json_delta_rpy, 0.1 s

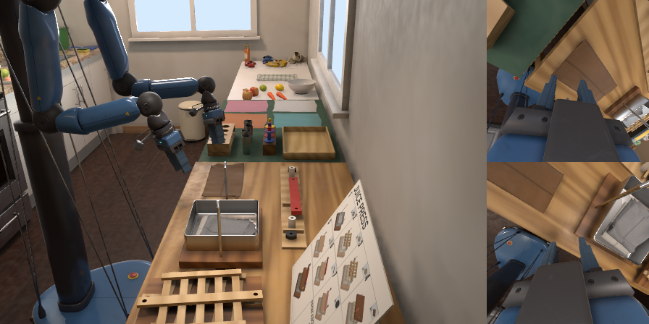R 424 -220 157, 34 6 -94, 62 -77 18, 42. L 506 155 104, 19 -26 -95, 52 -79 32, 43. Base. Camera 662 -1465 709, -3 92 -40, 100 2 -3

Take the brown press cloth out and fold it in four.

{"right": {"position": {"x": -2.0, "y": -10.8, "z": 4.0}, "rotation": {"roll": 0.6, "pitch": 1.3, "yaw": -3.6}, "grip": 0.46}, "left": {"position": {"x": 3.2, "y": -0.5, "z": 0.0}, "rotation": {"roll": 1.5, "pitch": 0.4, "yaw": -3.1}, "grip": 0.47}}
